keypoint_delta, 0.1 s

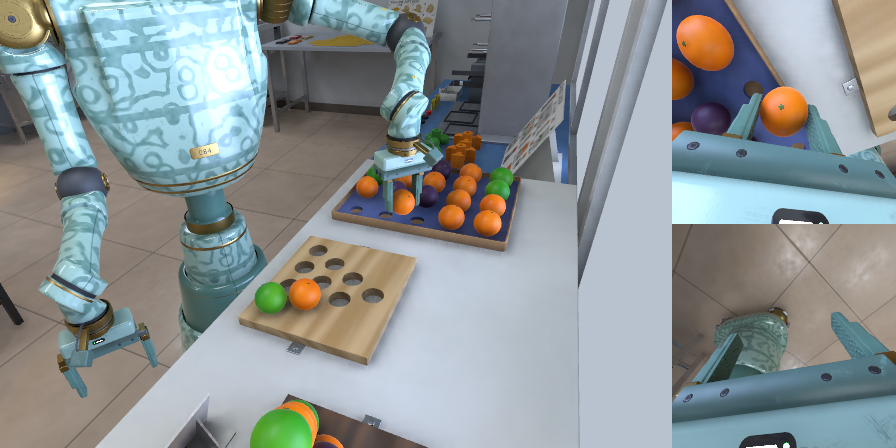R -437 618 516, 0 100 0, -87 0 -50, 110. L 114 458 808, 0 100 0, -94 0 -35, 53. Base. Camera 1385, -3 53 85, 100 6 0

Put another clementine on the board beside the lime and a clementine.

R500500500 L457487469503501503496501495 B500500500
